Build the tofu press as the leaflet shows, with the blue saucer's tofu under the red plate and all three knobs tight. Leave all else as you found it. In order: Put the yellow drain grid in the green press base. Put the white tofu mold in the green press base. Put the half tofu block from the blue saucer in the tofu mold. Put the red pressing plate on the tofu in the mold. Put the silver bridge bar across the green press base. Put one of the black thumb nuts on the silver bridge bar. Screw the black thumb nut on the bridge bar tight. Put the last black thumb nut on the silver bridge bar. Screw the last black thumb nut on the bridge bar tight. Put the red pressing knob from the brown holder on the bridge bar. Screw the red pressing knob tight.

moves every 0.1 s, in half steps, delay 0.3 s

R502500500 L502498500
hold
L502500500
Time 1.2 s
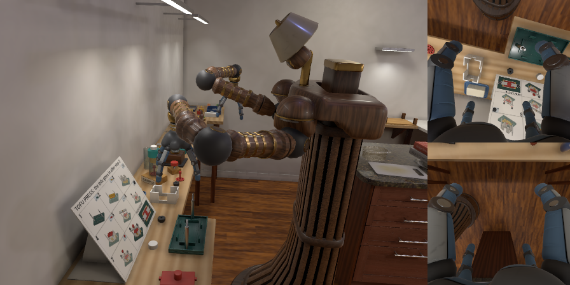C518 R531617755492600500574505567195t500390679i609500679m500609679r391500679e493551662 L465631550500600503581502442195t500610679i610500679m500390679r390500679e501567451

hold
Re498498498 Le496498502
Re496496500 Le496496502
hold
Re496498498 Le494496502
Re496494498 Le494494502
Re496492500 Le494492502
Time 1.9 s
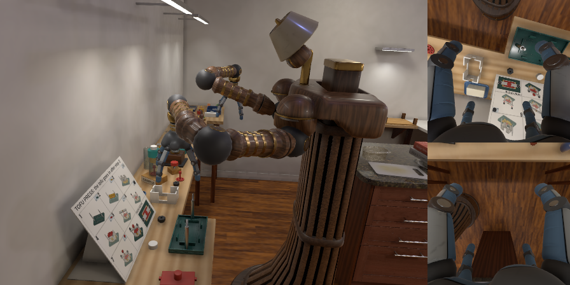C518 R531617755492600500574505567195t500390679i609500679m500609679r391500679e492550662 L465631550500600503581502442195t500610679i610500679m500390679r390500679e501566450

Re494494500 Le494494502
Re494492500 Le494492502
Re496490500 Le496490502
Re496490500 Le496490502
Re494490500 Le494490502
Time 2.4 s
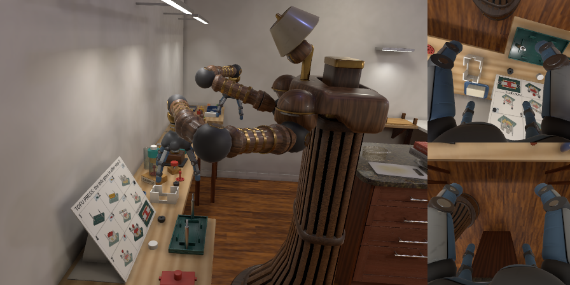C518 R531617755492600500574505567195t500390679i609500679m500609679r391500679e491547662 L465631550500600503581502442195t500610679i610500679m500390679r390500679e501564450

R504500500e494488500 Le494490502
Re494488500 Le494488502
Re494488500 Le494486502
R502500500e494486500 Le494486502
Re494486500 Le494486502
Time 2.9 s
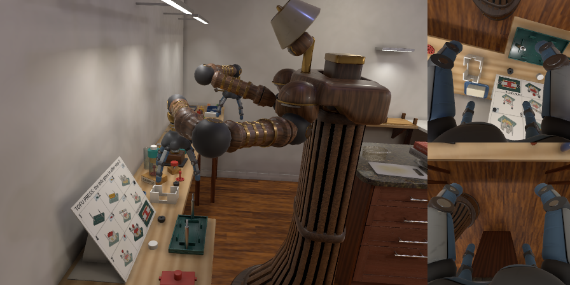C518 R532617755492600500574505567195t500390679i609500679m500609679r391500679e490543663 L465631550500600503581502442195t500610679i610500679m500390679r390500679e500560450

Re494484500 L502500500e494486502
Re494484500 Le494486502
Re496484500 Le496484502
Re496486500 Le496484504
Re496486500 Le496486504
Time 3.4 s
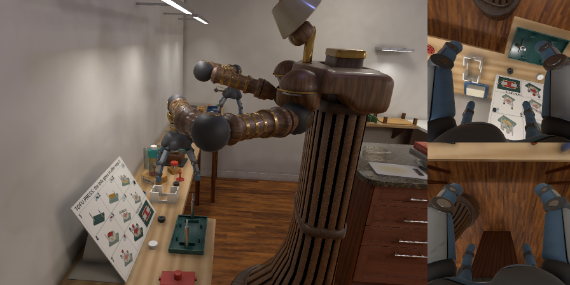C518 R531617755492600500574505567195t500390679i609500679m500609679r391500679e489537664 L465631550500600503581502442195t500610679i610500679m500390679r390500679e500556450

Re496484500 Le496486504
Re496486500 Le496486504
Re496486500 Le496486504
Re496486500 Le496486504
Re496486500 Le496484504
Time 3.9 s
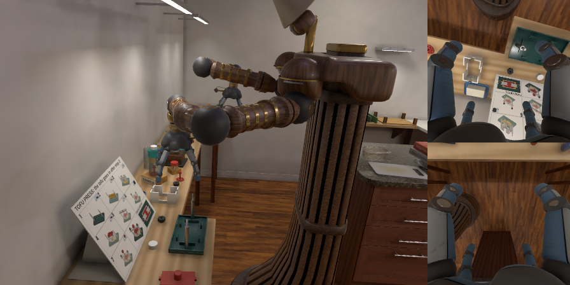C518 R531617755492600500574505567195t500390679i609500679m500609679r391500679e488533665 L465631550500600503581502442195t500610679i610500679m500390679r390500679e499551450

Re496486502 Le496484506
Re498484502 Le496484506
Re498484500 Le496486506
Re498488500 Le496486506
Re498488500 L504498500e496486506
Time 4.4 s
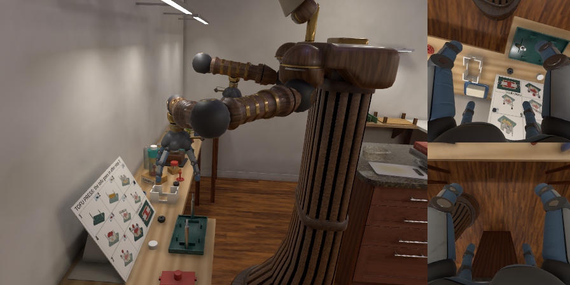C518 R531617755493600500574505567195t500390679i609500679m500609679r391500679e487528666 L465631550500600503581502442195t500610679i610500679m500390679r390500679e499546451

Re498488500 Le498488506
Re498486500 Le498486506
Re498484502 Le498482506
Re500484502 Le496482508
Re500486500 Le498486508
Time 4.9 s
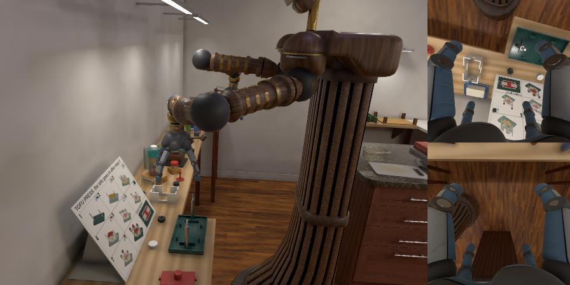C518 R531617755493600500574505567195t500390679i609500679m500609679r391500679e487524668 L465631550500600503581502442195t500610679i610500679m500390679r390500679e499542451

Re500486500 Le498486508
Re500484500 Le498482508
Re500484502 Le498482508
Re500484502 Le498484508
Re500486500 Le498486508
